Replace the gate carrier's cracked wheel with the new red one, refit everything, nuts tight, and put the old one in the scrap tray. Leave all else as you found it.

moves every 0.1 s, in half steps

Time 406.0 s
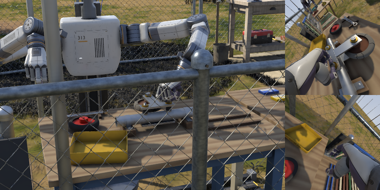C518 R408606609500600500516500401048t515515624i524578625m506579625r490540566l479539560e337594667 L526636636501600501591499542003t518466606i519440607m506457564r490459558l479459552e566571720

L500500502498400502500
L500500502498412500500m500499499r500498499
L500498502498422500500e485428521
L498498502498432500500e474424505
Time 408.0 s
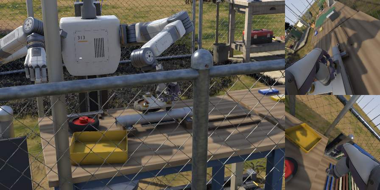C518 R408606609500600500516500401048t515515624i524578625m506579625r490540566l479539560e337594667 L526635637500600499413500451004t517466605i519440607m506455563r490457556l478459551e542566694

hold
L500500500
hold
L500490500
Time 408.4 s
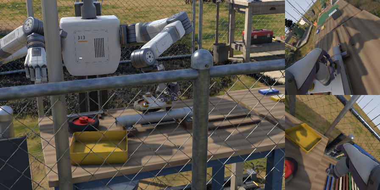C518 R408606609500600500516500401048t515515624i524578625m506579625r490540566l479539560e337594667 L526635637501600499414500450004t517466605i519440608m506455563r490457556l478459551e542566693

L500478500
L504462500502514502500e505474514
L508454504502534502500e515466525
L543460514500564500500e549466558
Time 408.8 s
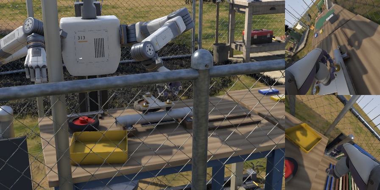C518 R408606608500600500516500401048t515515624i524578625m506579625r490540566l479539560e337594667 L527628637500600500407500462004t518466606i519440608m506455563r490457556l478459551e543562695

L585480524500586500500e587480596
L620498534500602500500e613498633
L630504536500608500500
L626518534500612500500e610562665
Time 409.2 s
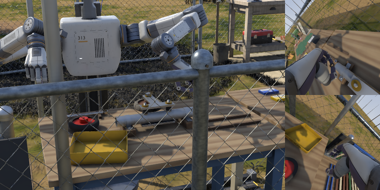C518 R408606609500600500517500401048t515515624i524578625m506579625r490540566l479539560e337594667 L549627643500600500404500528004t518466606i519440608m506455563r490457556l478459551e561561718

L620534528500614500500
L609556523500610498500
L601572517498606498500
L581582512498590500500
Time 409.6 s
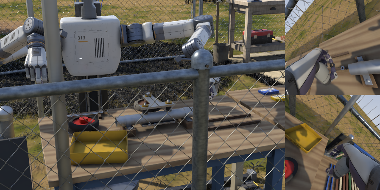C518 R408606609500600500516500401048t515515624i524578625m506579625r490540566l479539560e337594667 L566636647500600501439500579004t518466606i519440608m506455563r490457556l478459551e575576746

L562582507498572500500
L538580502498546500500
L520578501
L506566500
